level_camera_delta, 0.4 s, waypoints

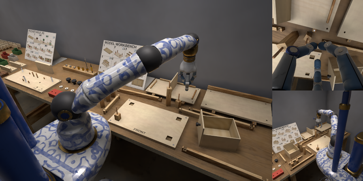R 261 534 832, 6 100 6, 71 0 -70, 28, tips 0 -10 147, 9 5 147, -41 23 147. Base. Camera 697, -3 56 83, 100 5 0

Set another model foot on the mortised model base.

R478533503496565509499t500500501i500500500m500500500 B500500500
